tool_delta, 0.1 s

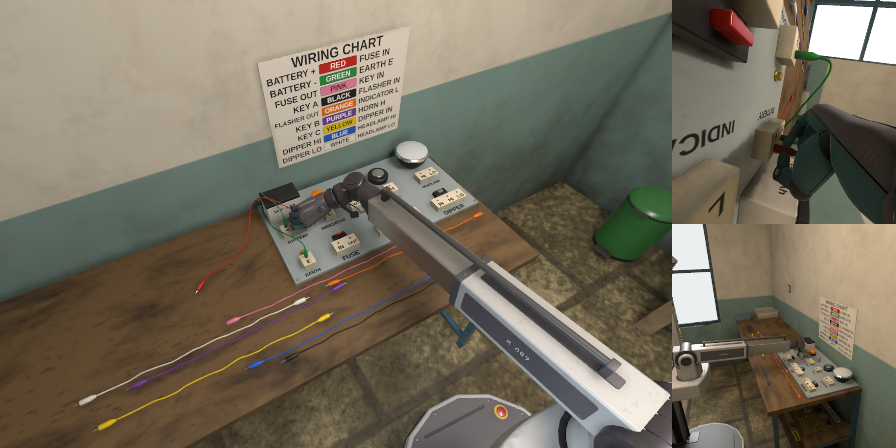R -155 791 698, -71 56 43, -54 -4 -84, 0, tips 15 36 105, 19 57 103, 7 33 78, -8 30 70, -17 31 63. Base. Camera 841, -2 76 65, 100 3 0

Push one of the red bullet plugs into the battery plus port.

R499501500t501502499i500497499m500500500r500500498l501500501 B500500500
